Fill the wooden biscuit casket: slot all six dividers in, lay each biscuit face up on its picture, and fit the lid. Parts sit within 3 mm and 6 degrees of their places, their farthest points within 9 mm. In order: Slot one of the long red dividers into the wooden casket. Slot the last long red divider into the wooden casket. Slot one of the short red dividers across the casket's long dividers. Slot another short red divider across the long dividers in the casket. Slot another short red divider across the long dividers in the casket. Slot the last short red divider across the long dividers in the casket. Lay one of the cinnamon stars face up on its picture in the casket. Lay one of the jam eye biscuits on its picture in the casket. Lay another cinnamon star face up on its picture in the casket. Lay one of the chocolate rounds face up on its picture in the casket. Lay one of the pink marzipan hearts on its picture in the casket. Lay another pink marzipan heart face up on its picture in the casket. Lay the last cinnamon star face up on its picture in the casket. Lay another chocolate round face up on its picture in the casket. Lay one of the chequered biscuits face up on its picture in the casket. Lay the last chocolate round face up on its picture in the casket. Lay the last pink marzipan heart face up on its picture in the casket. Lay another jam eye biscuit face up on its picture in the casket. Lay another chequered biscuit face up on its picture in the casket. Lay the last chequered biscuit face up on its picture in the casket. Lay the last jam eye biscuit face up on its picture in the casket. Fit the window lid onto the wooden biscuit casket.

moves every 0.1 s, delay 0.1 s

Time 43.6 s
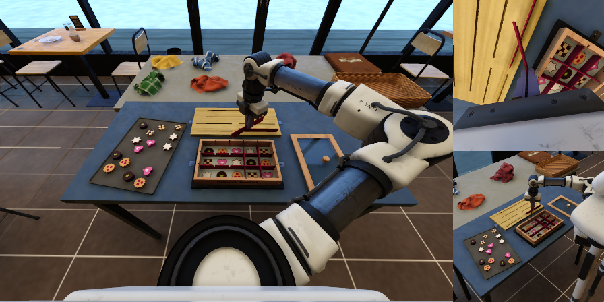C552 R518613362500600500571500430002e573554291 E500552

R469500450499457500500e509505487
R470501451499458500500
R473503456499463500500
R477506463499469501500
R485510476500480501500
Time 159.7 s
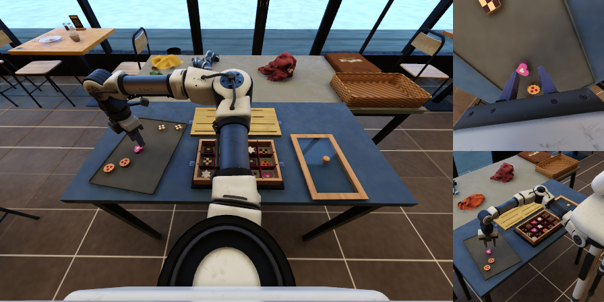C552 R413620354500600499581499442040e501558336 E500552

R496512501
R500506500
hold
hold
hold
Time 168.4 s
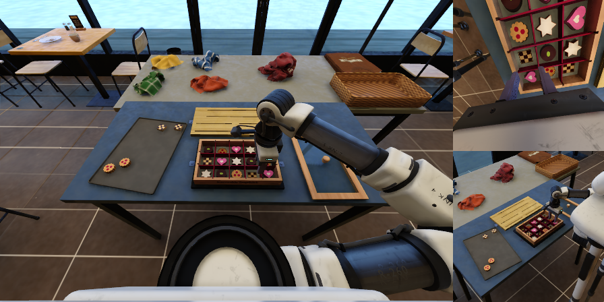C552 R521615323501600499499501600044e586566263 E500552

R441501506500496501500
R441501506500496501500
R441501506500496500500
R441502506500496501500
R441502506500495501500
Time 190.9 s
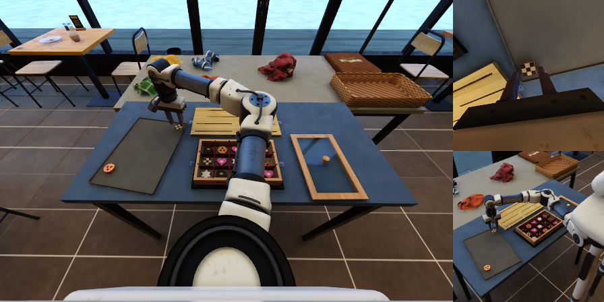C552 R445625386500600500403500524038e519571336 E500552

R501513500
R501515500
R500511500
hold
hold
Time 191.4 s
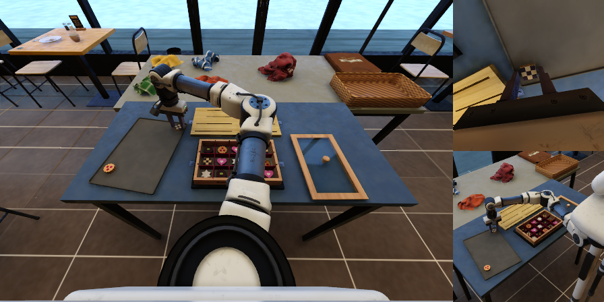C552 R445629386500600500403500524038e520573336 E500552

hold
R500500500500500500497
hold
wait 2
R500500500500500500497
hold
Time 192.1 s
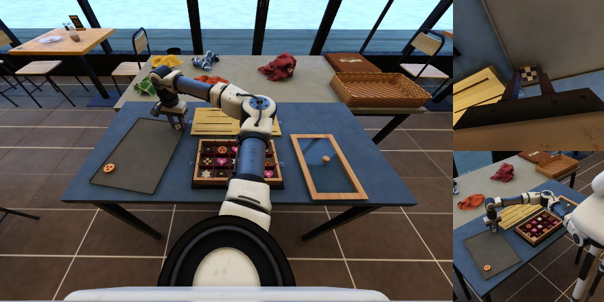C552 R445630386500600500403500524035e520573336 E500552

R500500500500500500497
hold
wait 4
R500486500e501497499
R502472499
R511461492
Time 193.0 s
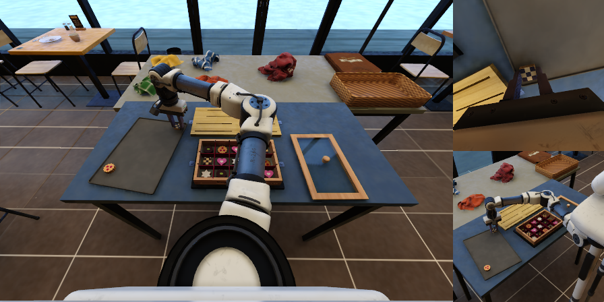C552 R446624386500600500403500524030e520571335 E500552

R522462482500498500500
R535473472500497500500
R542487466499496500500
R547498463499497500500
R547501462499497500500
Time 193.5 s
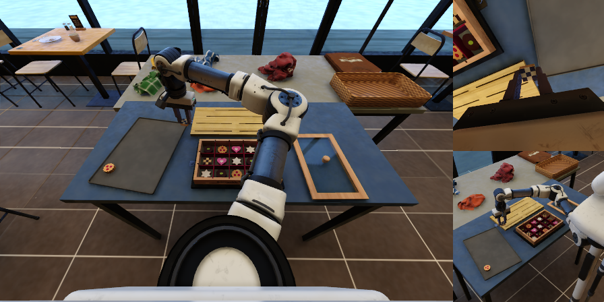C552 R460613374500600500402500520030e534566330 E500552

R547502461499496500500
R547501461499496500500
R547501461499496500500
R547501462499496500500e545510460
R547501462499496500500e543510456
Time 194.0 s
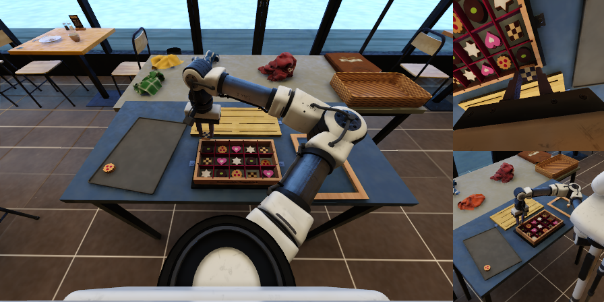C552 R483613354500600500401500513030e559567314 E500552

R547502462499496500500
R548501462499496500500
R548501462500496500500e533492440
R547501462500496500500e529489436
R546502463499497499500e526499436
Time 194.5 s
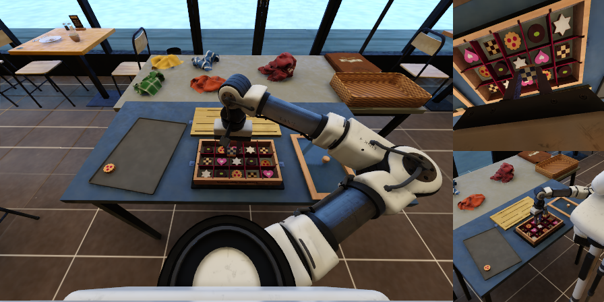C552 R507614335500600500400500507030e579570288 E500552

R540504467499497500500e519510443
R533508474e513512452
R521510483500498499500e508511468
R510512492
hold
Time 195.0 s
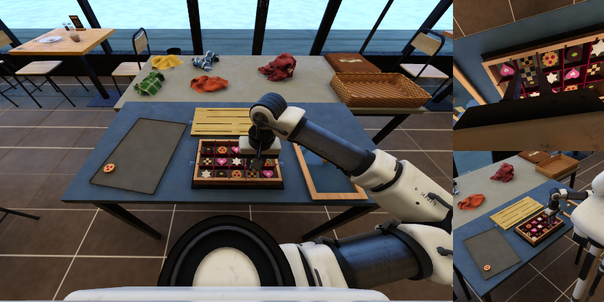C552 R523618322500600500400500502030e587573260 E500552

R500503500499500500500
hold
hold
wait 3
R500507500
R500514500
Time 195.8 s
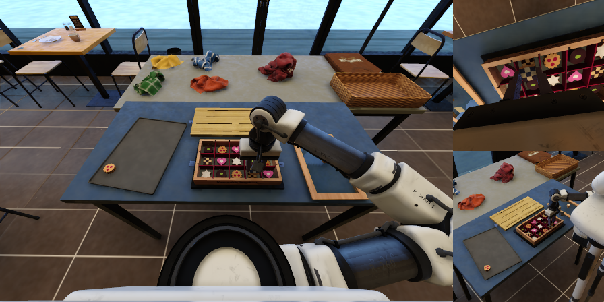C552 R523619321500600499400500502030e587574261 E500552

R500518500
R500516500
R500514500
R500511500
R500506500
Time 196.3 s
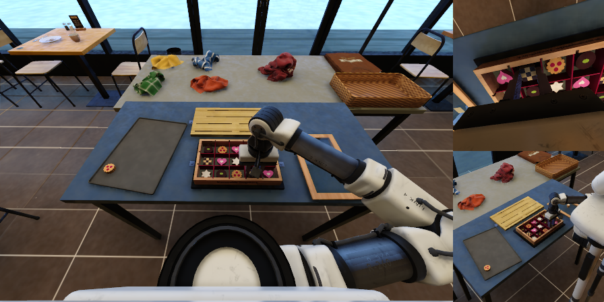C552 R523626321500600499400500502030e587577260 E500552

R500502500
hold
hold
R500500500500500500503
hold
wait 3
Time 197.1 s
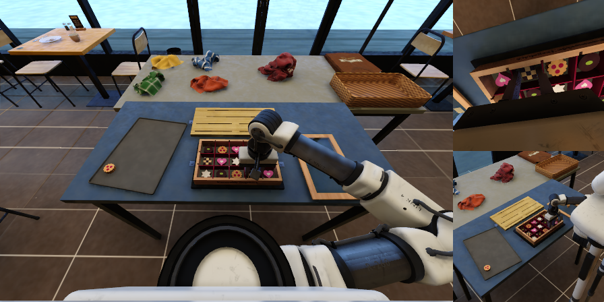C552 R523628321500600499400500502033e587578260 E500552

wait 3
R500499500500500500497
hold
R500497500
R500487500
R497475501
R482469501
R465472502500499500514
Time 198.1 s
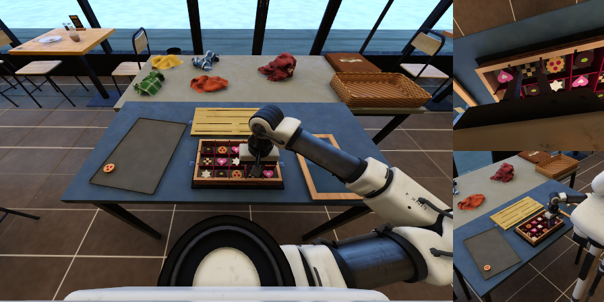C552 R523623322500600499400500502030e587575261 E500552

R450483503500497500500
R444493503500497501500
R441500503500497501500
R442501503500497501500
R441502503500497500500
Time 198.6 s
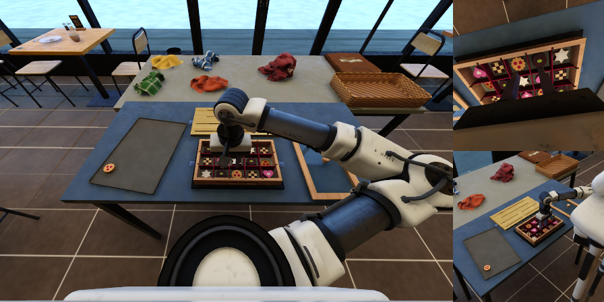C552 R496615324501600500400501498044e576565291 E500552

R442502503500497500500
R441502503500497501500
R442501504500497501500
R442501503
R442501503500497501500
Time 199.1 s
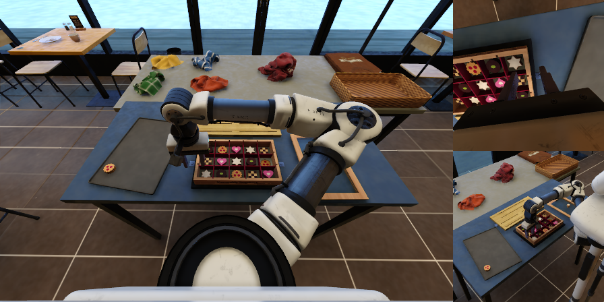C552 R470616326501600499400501493044e559561313 E500552

R442502503500497501500
R442502504500497500500
R442501504501497500500
R441501503501497501500
R442501503501497501500
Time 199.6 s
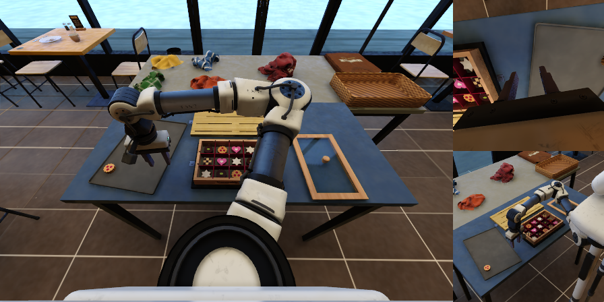C552 R441617328501600499401501489044e530559330 E500552

R442502504500497501500
R442502504500497500500
R442502504
R443502503501498500500
R446504504501497501500
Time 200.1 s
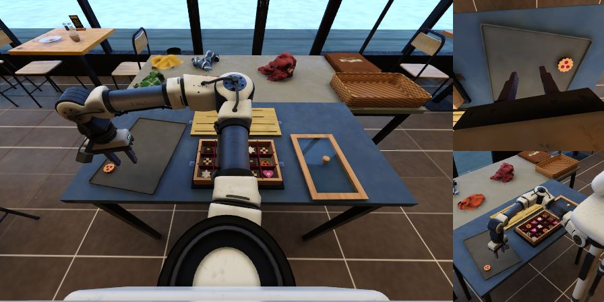C552 R408618330501600499401501484044e495559336 E500552

R455510503
R466515503500498501500
R481516502
R493514502
R499508501
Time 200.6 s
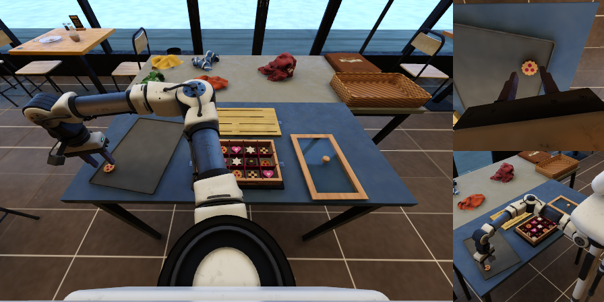C552 R391623331500600499402500481044e480563335 E500552

hold
hold
hold
hold
R501506501
R501512501
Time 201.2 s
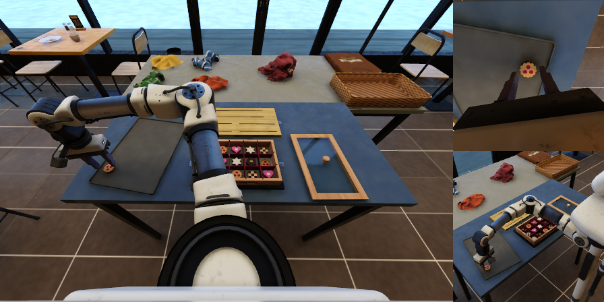C552 R390625332500600500402500481044e480564336 E500552

R500513500
R500509500
R500504500
hold
hold
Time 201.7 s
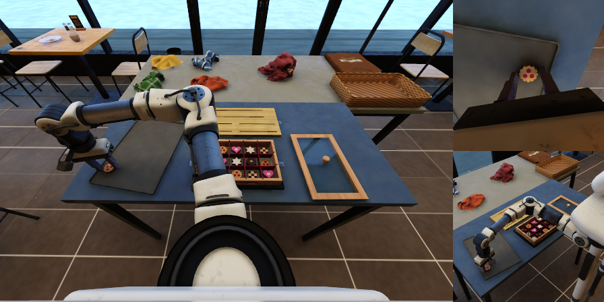C552 R391629332500600500402500481044e480566336 E500552

R500500500500500500497
hold
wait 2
R500500500500500500497
hold
R500500500500500500497
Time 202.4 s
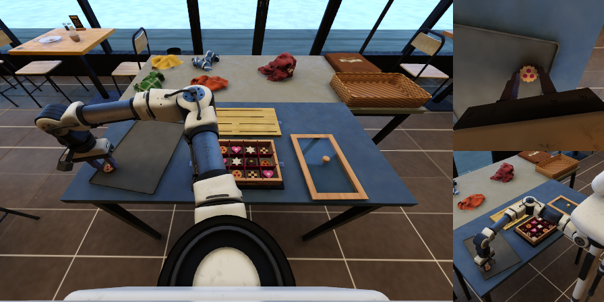C552 R391629332500600500402500481038e480566336 E500552

hold
R500500500500500500497
hold
R500500500500500500497
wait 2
R500487500500500500497
R502473500
R514462501500503500500
